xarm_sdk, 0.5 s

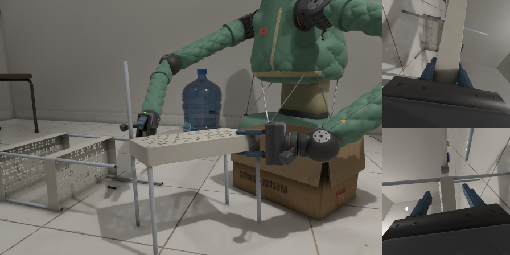R 932 228 260, 50 86 -9, 8 -15 -98, 76. L 719 486 269, 60 -80 -6, 0 -8 100, 46. Camera 1219 1094 461, -48 -86 -19, -87 49 -1
right.set_servo_cartesian([932.1, 227.5, 259.6, -95.4, -8.6, -29.0])
right.set_gripper_position(586)
left.set_servo_cartesian([718.9, 485.9, 268.7, 93.4, -2.6, 37.0])
left.set_gripper_position(352)

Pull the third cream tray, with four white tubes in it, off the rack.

right.set_servo_cartesian([926.1, 263.1, 249.7, -89.8, 0.7, -31.9])
left.set_servo_cartesian([720.3, 488.6, 257.7, 89.8, -0.7, 36.4])
left.set_gripper_position(278)
